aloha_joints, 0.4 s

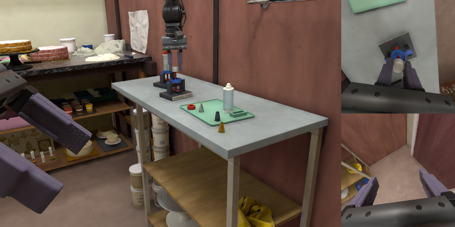R joints -42 86 -69 139 81 -21 -137, 168 -394 203, 72 -12 -68, -15 -99 2, 94. L joints 88 58 -128 79 -50 6 -165, 465 481 122, 0 0 -100, -99 16 0, 27. Torso joints 607. Base. Camera 227 -653 330, 17 93 -33, 98 -20 -4
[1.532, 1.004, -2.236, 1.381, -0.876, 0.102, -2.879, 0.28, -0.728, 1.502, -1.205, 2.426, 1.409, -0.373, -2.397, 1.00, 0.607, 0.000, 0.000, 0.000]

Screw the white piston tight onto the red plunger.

[1.532, 1.004, -2.235, 1.381, -0.876, 0.101, -2.879, 0.44, -0.728, 1.502, -1.205, 2.426, 1.409, -0.373, -2.397, 1.00, 0.607, 0.000, 0.000, 0.000]
